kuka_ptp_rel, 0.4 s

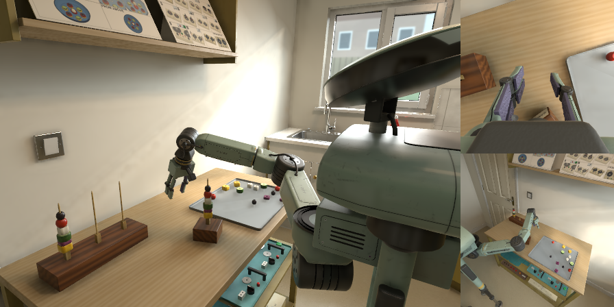R joints 63 104 -79 84 -92 85 -140, 842 -210 136, 38 -11 -92, -29 -96 -1, 50. Torso joints 616. Base. Camera 128 550 574, 50 -82 -27, -85 -52 1

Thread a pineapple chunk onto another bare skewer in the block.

PTP_REL {A1 3.20, A2 -2.16, A3 -1.73, A4 -7.79, A5 -1.48, A6 -2.71, A7 -7.62}
